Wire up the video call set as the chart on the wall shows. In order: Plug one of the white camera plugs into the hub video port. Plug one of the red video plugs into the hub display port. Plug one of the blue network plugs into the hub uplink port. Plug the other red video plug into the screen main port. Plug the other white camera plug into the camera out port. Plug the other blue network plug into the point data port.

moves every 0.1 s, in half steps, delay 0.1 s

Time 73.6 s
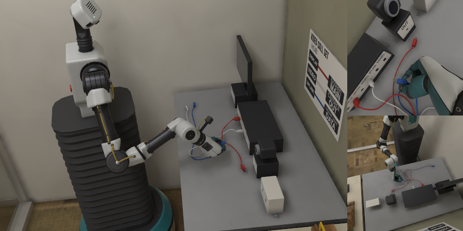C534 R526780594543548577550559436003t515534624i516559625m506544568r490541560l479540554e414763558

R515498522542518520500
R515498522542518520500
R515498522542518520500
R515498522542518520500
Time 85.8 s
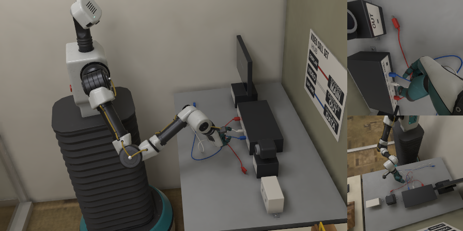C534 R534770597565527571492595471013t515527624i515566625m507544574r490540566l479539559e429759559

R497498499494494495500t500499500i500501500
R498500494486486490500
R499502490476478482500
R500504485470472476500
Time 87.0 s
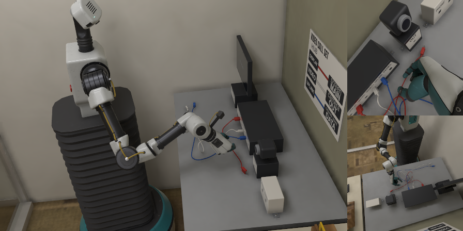C534 R534774589536557574556550434014t515527624i515567625m507544574r490540566l479539559e425759558

R501502489451464484500
R501502489451464484500
R501502489449464484500
R499502490448464487500
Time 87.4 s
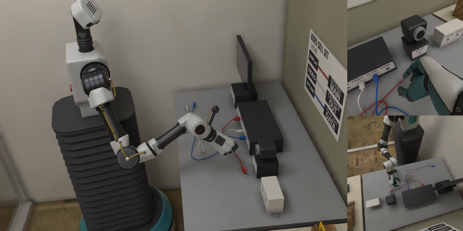C534 R534776585526577558578519440014t515527624i515567625m507544574r490540566l479539559e426760560

R497504490448464489500
R497504490449466491500
R497504490447466491500
R500504492447466491500
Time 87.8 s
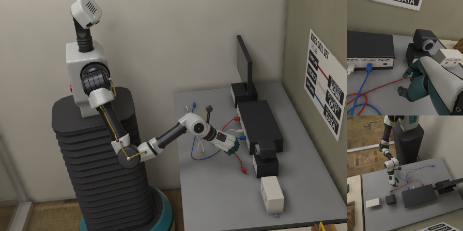C534 R534778582521592532592493461014t515527624i515567625m507544574r490540566l479539559e426763564

R500506492446466494500
R498506492446468496500
R498506492447468498500
R498506492445468498500
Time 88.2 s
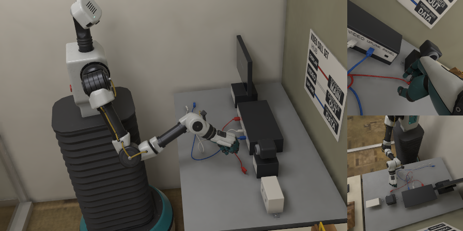C534 R534780578521598499597479490014t515527624i515567625m507544574r490540566l479539559e426766570

R498506492443470499500
R496508493444470501500
R496510493444470503500
R495510491444470503500
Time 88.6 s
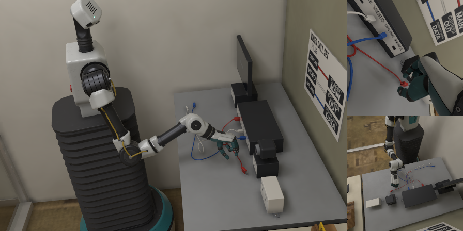C534 R534782575526590465596481521014t515527624i515567625m507544574r490540566l479539559e425769576

R495510491447472504500
R495508491451476505500
R496506493463480503500
R497504497476486503500
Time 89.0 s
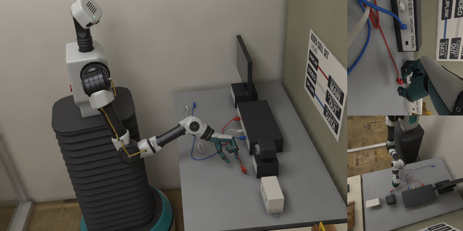C534 R534784572533573440590496544014t515527624i515567625m507544574r490540566l479539559e422771582

R497500499486494502500
hold
hold
R506498498
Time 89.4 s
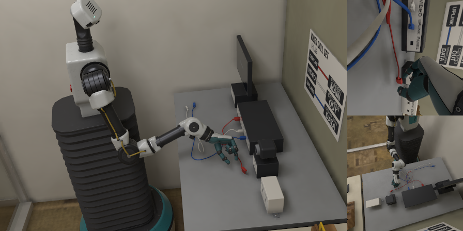C534 R534785571535568436588501548014t515527624i515567625m507544574r490540566l479539559e422772583

R514500491500504500500
R522502485500506500500
R528504483499508498500
R530506482501508497500
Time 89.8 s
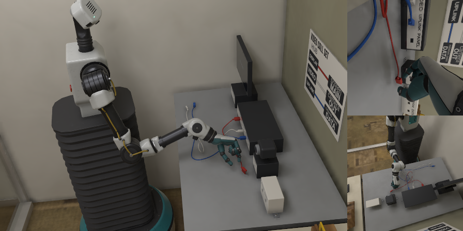C534 R538785569533568435589501545014t515527624i515567625m507544574r490540566l479539559e424771583

R528510483
R522512483500504500500
R517514486
R510516491
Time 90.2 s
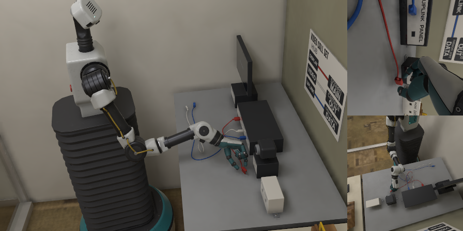C534 R543789565530569434591500541014t515527624i515567625m507544574r490540566l479539559e430769583

R506514494
R503508497
R502504499
hold
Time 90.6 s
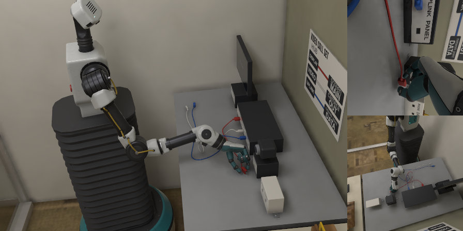C534 R545792563530568434591500541014t515527624i515567625m507544574r490540566l479539559e431768583

hold
hold
Rt500504500i500496500
hold
Rt500504500i500495500
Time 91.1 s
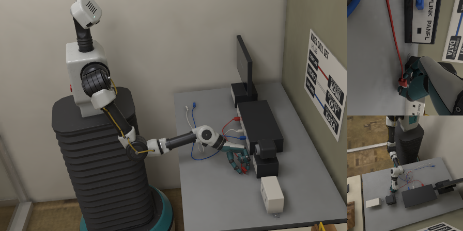C534 R545792563530568434591500541011t515528624i515565625m507544574r490540566l479539559e431768583

Rt500504500i500495500
Ri500495500
Rt500504500i501495500
Rt500504500i501495500
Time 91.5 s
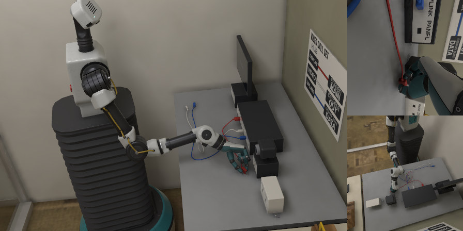C534 R545792563530568434591500541004t515533624i516559626m507544574r490540566l479539559e431768583

Rt500504500i501495500
Rt500502499i500497499
Rt501506498i501493497m500500498r500500498l500500498
Rm500500497r500500497
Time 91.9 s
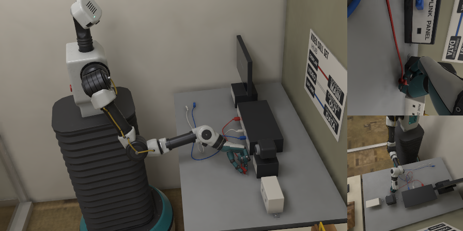C534 R545792563530568434591500541001t515534624i516557626m507544574r490540566l479539559e431768583

Rt500508498i501493498m500500497r500500497l501500497
Rm500500497r500500497
Rm500500497r500500497l501501498
Rt501507498m500500497r500500497l500500498
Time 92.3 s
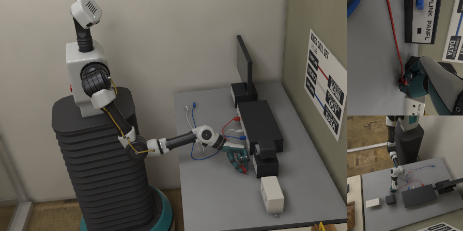C534 R545792563530568434591500541000t515535624i516557626m507544570r490540562l479539556e431768583

hold
Ri501492497m500500497r500501498l500501498
R497496499
hold
Ri501493498m500500498r499501499l500501499
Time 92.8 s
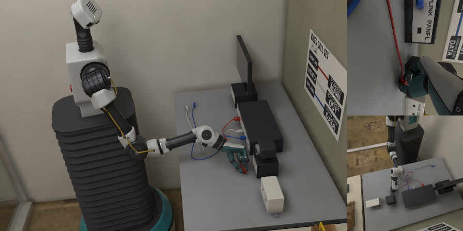C534 R545792563530568434591500541000t515535624i516556625m507544566r490541559l479540553e431768583

hold
hold
R497490503498500501500
R497482503499500503500
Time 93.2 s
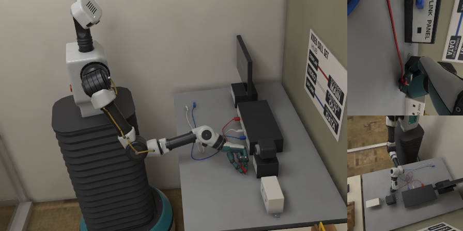C534 R545792563530568434591500541001t515535624i516557626m507544564r490542558l478541552e431768583

R495472504499500503500
R491464505497496503500
R480454510497490503500
R472448519499482503500
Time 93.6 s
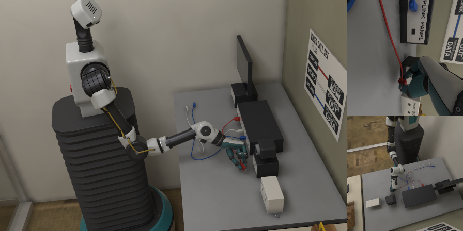C534 R544787564530568433590503543001t515535624i516557626m507544564r490542558l478541552e432768583

R466450532501472502500
R461458543500464500500
R458466555500458500500
R457472564500452500500
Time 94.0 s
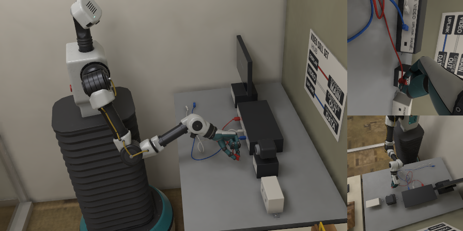C534 R537778571544568441579503562001t515535624i516557626m507544564r490542558l478541552e426768577

R459474569500448500500
R462478573500448500500
R467484575501448502500
R470490580501448502500
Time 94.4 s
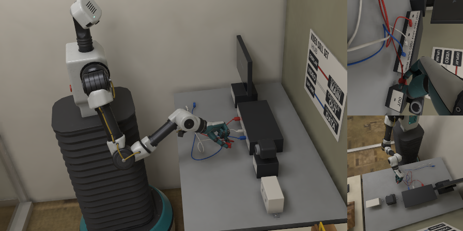C534 R530773586562567460551504586001t515535624i516557626m507544564r490542558l478541552e418768570

R475492583503448501500
R479494586503448501500
R481496588502448499500
R485498586500448500500
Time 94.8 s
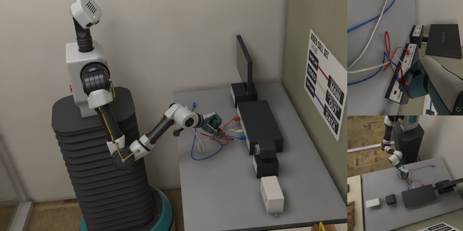C534 R525772605572568486516504599001t515535624i516557626m507544564r490542558l478541552e418768569

R488498590501448502500
R491502591501450502500
R493504592503450501500
R495504592503450501500
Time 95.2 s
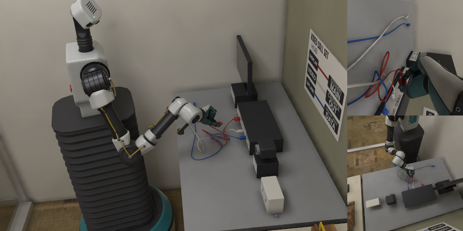C534 R522773624573568513479505598001t515535624i516557626m507544564r490542558l478541552e424770579

R495506592500452500500
R497508591500454500500
R497512591500456500500
R497514591501458502500
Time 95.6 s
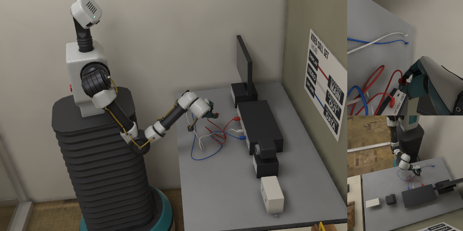C534 R521775644564567537446504584001t515535624i516557626m507544564r490542558l478541552e433770595

R498518587501462502500
R498518582500464500500
R498522576500468500500
R499524565500474500500
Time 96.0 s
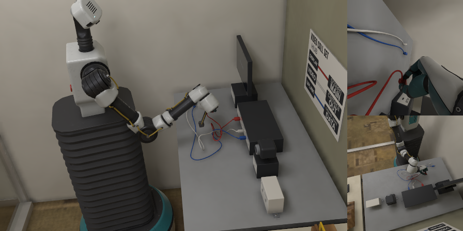C534 R520779663551567553425504566001t515535624i516557626m507544564r490542558l478541552e440765612

R500526554500480500500
R499522544500484500500
R499518532498488501500
R498510521500492500500
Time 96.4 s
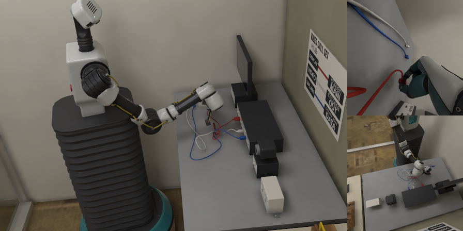C534 R520785674542568560416503555001t515535624i516557626m507544564r490542558l478541552e445761621

R497504511t502507498
hold
hold
hold
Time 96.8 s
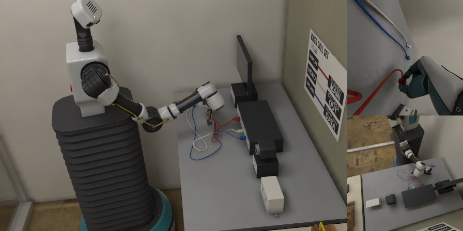C534 R520787676541568562415503552001t515535624i516557626m507544564r490542558l478541552e446759623

hold
R501498502
hold
hold
R498498501
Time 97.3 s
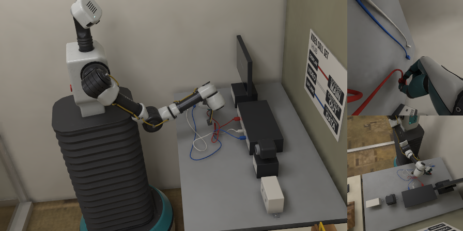C534 R520787676541568561415503553001t515535624i516557626m507544564r490542558l478541552e446759623

hold
hold
R498500501
R498506501
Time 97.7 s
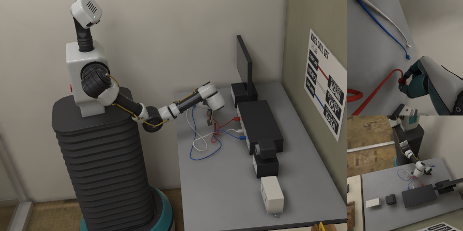C534 R521787676541568561415503553001t515535624i516557626m507544564r490542558l478541552e446759623

R496512501502502499500
R496516501504504501500
R496514501
R498512501
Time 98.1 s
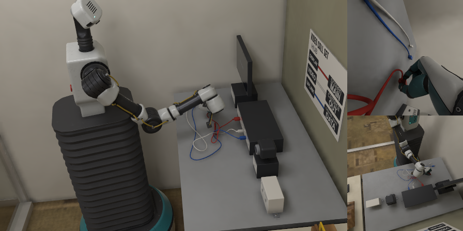C534 R520790676542567562416502554001t515535624i516557626m507544564r490542558l478541552e445760622

R498508501502500499500
R498506501
hold
hold
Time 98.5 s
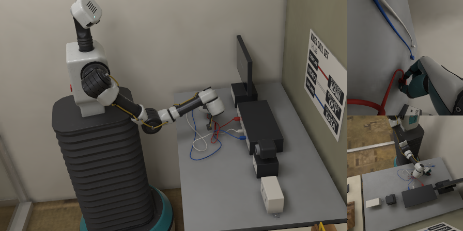C534 R520792676542566563416502554001t515535624i516557626m507544564r490542558l478541552e445760621

hold
Rt501505499i501495499
Rt500501500i500499500
Rt500498500i500501500
Rt500497500i499504500
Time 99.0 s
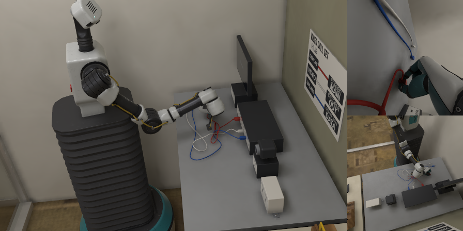C534 R520792676542566563416502554001t515534625i516557626m507544564r490542558l478541552e445760621

Rt500494499i499508499m500500501r500500501l500500501
Rt500492500i499510500m500498504r500500502
Rt500495500i500507500m500499507l501497503
Ri500503500r501497504l501498504
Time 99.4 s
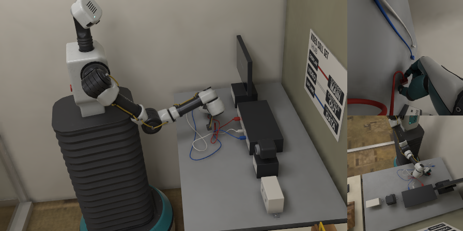C534 R520792676542566563416502554011t515528624i515564625m507544566r490542559l478541553e445760621

Rm499501504r501498504l500499502
Rl500500502
R498494501m500500502r500500502l500500502
R498490501m500500502r499500502
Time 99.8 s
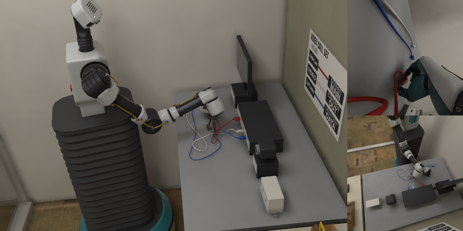C534 R520792676542566563416502554015t515526624i515568626m506543572r491540563l478539556e445760621

R498484501m500500502l500500502
R497478497r500501502
R496476489
R494478475
